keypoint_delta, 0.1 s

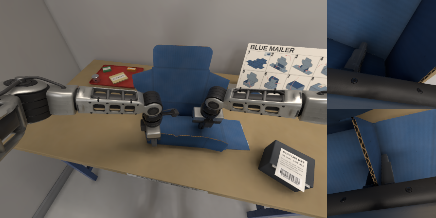R 174 506 343, 1 99 15, 100 0 -6, 3. L -41 503 283, -2 100 0, 11 0 -99, 54. Base. Head 0 49. Camera 523, 0 75 66, 100 0 0

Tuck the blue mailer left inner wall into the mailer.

R500500502495499501504499500 L498522503497497491495502491 B500500500 E500500
